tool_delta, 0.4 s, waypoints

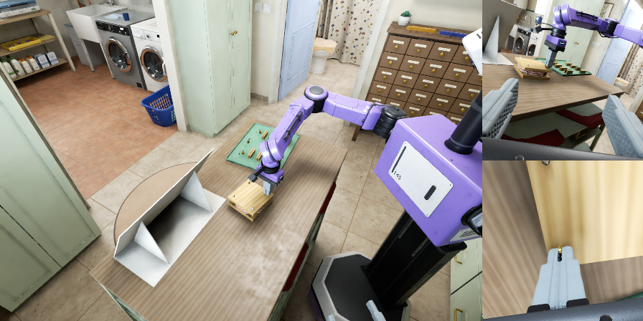R 103 791 693, 0 100 0, -77 0 63, 2. L 265 705 221, -27 -6 96, 96 -13 26, 94. Base. Camera 868, 0 67 74, 100 1 0

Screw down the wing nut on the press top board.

R500500500500500617499 L500500500 B500500500
